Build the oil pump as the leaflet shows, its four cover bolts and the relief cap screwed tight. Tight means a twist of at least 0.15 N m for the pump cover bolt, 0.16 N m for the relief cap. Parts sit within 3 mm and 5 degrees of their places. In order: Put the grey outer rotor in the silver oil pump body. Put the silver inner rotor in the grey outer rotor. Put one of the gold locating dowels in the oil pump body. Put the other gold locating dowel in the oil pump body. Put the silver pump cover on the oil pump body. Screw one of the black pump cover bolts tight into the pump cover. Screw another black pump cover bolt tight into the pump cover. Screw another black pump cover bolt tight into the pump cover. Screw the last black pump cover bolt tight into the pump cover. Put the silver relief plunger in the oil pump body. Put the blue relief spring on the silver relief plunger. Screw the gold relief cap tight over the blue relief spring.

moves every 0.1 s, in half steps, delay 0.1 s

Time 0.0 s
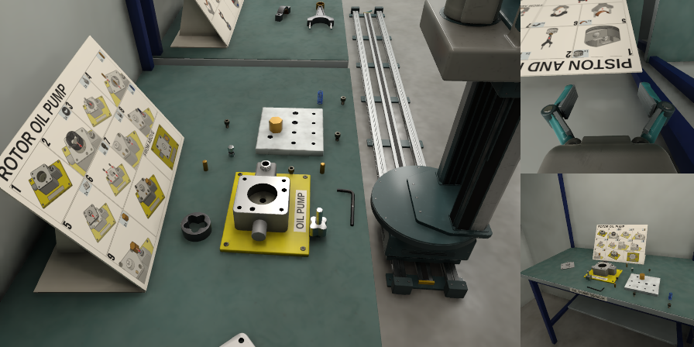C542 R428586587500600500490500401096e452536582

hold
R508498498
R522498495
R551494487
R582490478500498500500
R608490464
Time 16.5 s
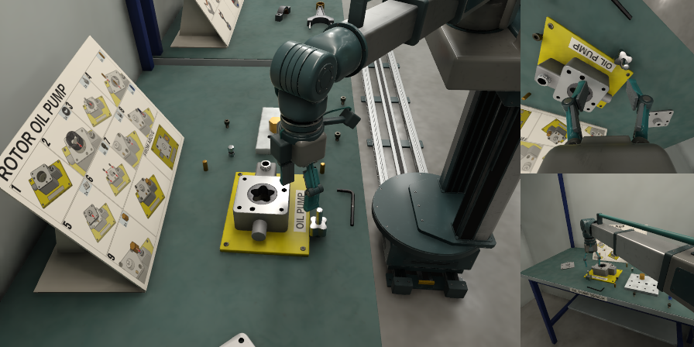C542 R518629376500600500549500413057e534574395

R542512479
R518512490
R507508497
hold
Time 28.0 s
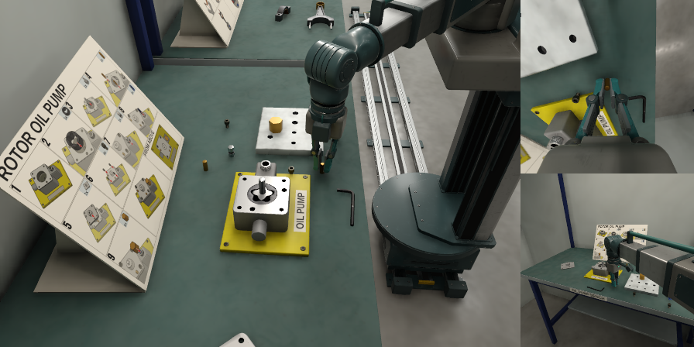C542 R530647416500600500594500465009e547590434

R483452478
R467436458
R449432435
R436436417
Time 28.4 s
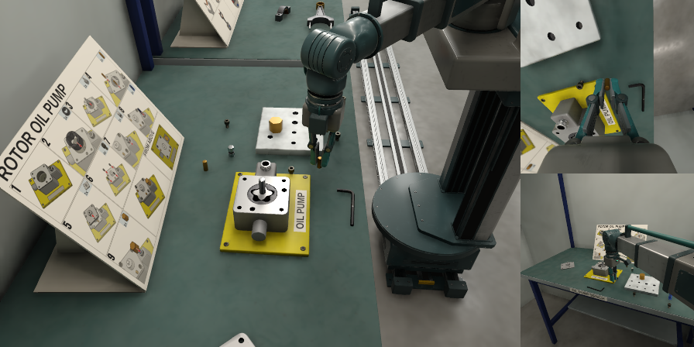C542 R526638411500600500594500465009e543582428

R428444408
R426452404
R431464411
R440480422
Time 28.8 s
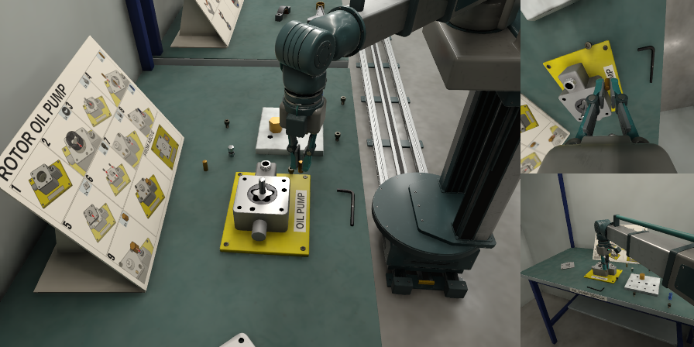C542 R514629395500600501594500465009e531574413

R459502446
R475516468
R490518486
hold
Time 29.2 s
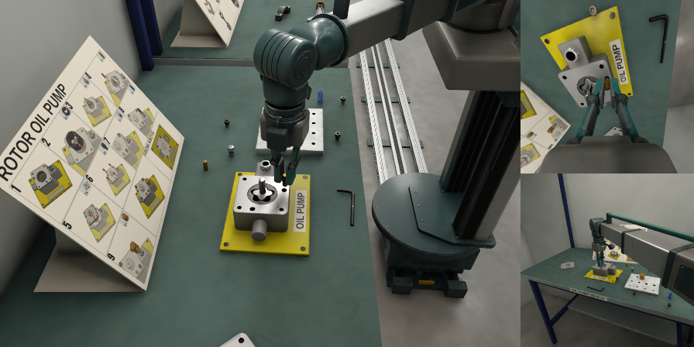C542 R508630388500600501594500465009e525575406

hold
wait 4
R500502500499500502500
R502504501501500503500
R502510501
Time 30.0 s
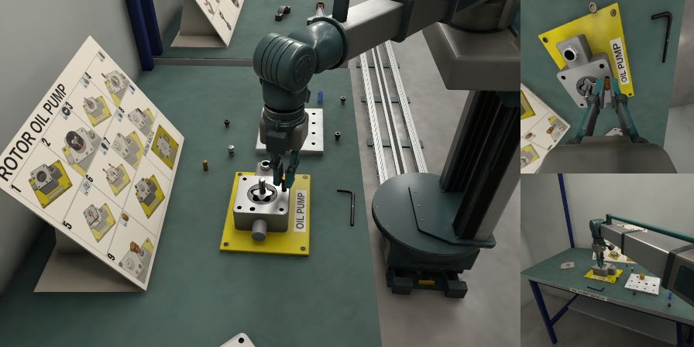C542 R508631388500600500594500465009e526576406

R502516501
R500520500
R500520500
R500516500
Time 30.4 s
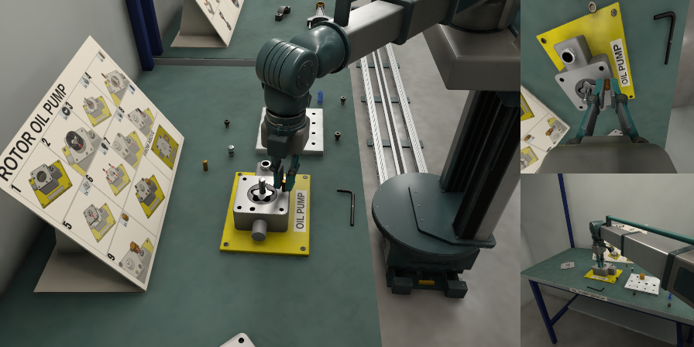C542 R508634388499600501594501465009e526578406

hold
hold
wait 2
R500502500500500500510
R500502500500500500509
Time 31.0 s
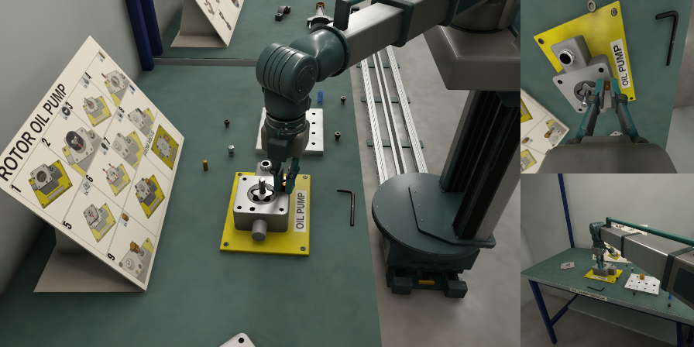C542 R508634388499600501594501465009e526579406

hold
hold
hold
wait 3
R500486500
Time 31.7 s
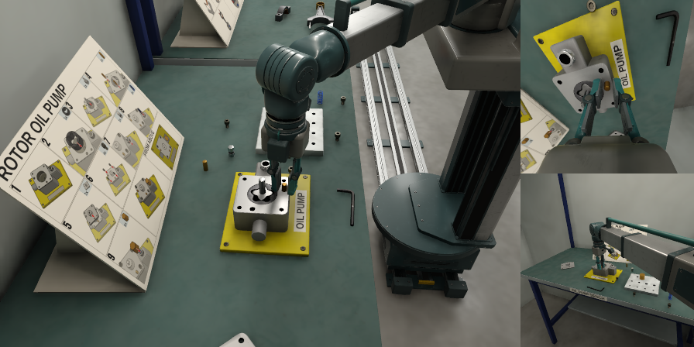C542 R508635388499600501594501465018e526579406

R497470501499500497500
R487442506
R469426511498502499500
R437438522
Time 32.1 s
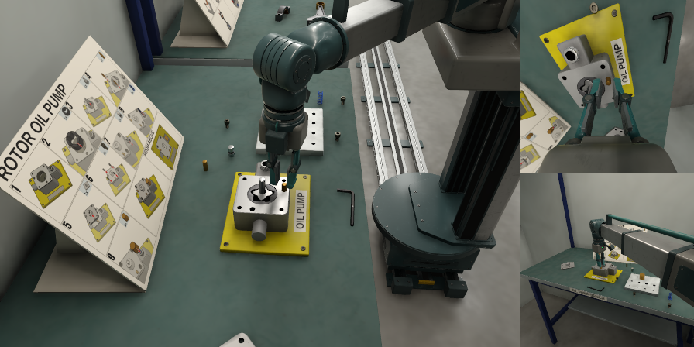C542 R507627389500600500593500465018e524573407

R409466532500504500500
R387500545500506500500
R383522551500506500510
R387534563500506500500
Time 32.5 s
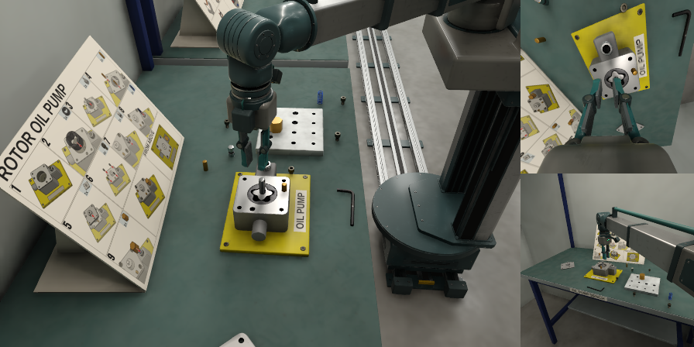C542 R490624395500600500592500462018e509570412

R397538574500506500500
R409542589500508500500
R422544597
R434550598500506500500
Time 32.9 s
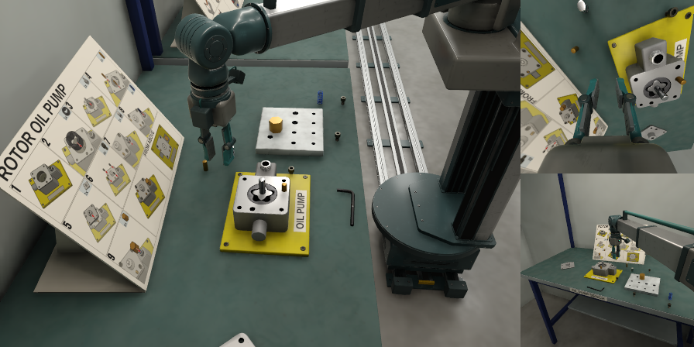C542 R474631409500600500591500458028e494576423

R446554589502506501500
R463554562
R480546535
R491528514
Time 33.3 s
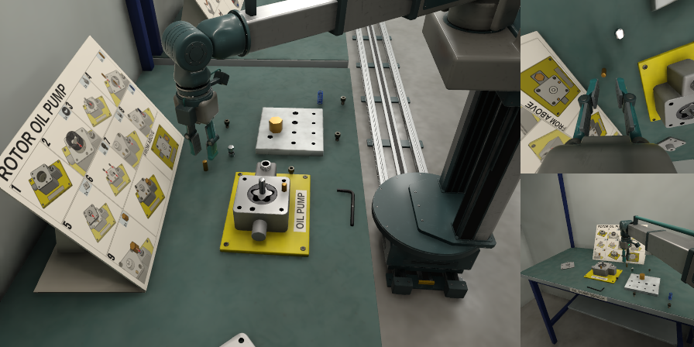C542 R467640420500600500590500456028e488584434

hold
hold
hold
hold
hold
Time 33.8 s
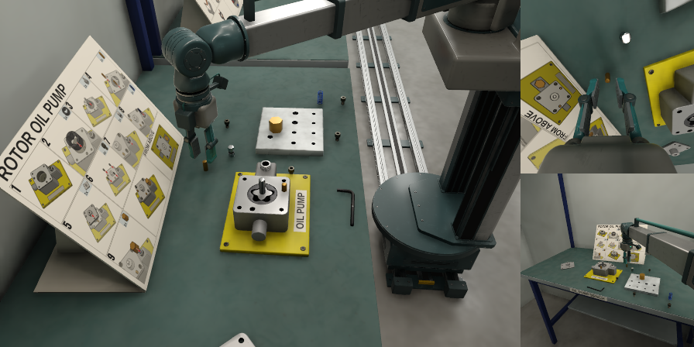C542 R467641421500600500590500456028e488585434

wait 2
R500510500
R500520500
R500528500
R500528500
R500522500
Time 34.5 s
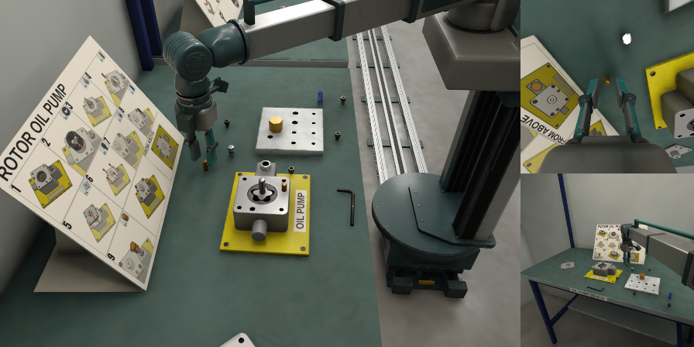C542 R467644421500600500590500456028e488588434

R500514500
hold
hold
R500502500498500499472
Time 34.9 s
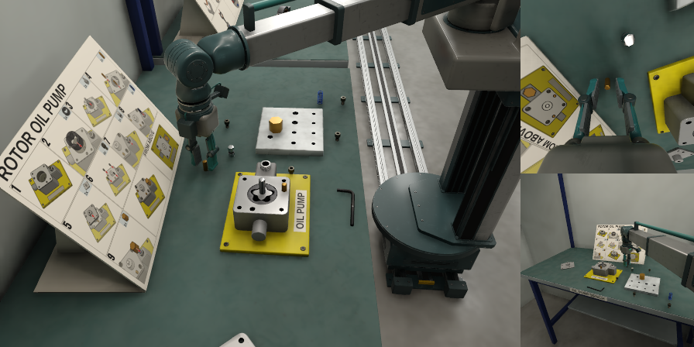C542 R467647421500600500590500456028e488590434

hold
hold
hold
hold
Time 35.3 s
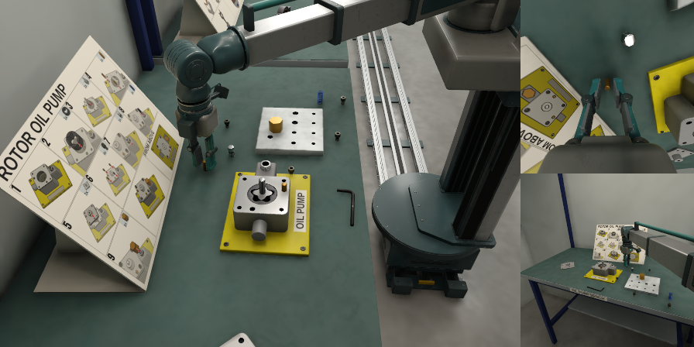C542 R467647421500600500590500456010e488590434

hold
hold
hold
R502486497
R504472486
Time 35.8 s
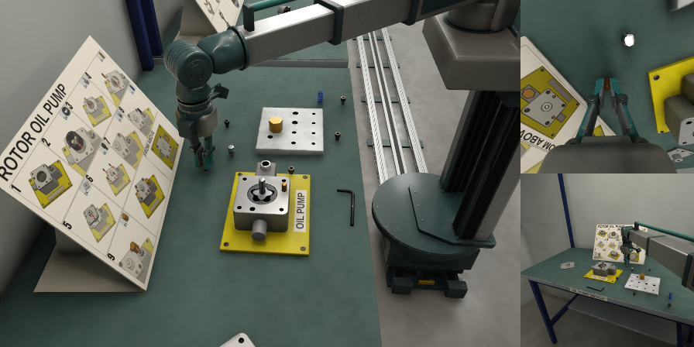C542 R467647421500600500590499456009e488590434

R511456457
R516450422
R522450393
R529452379
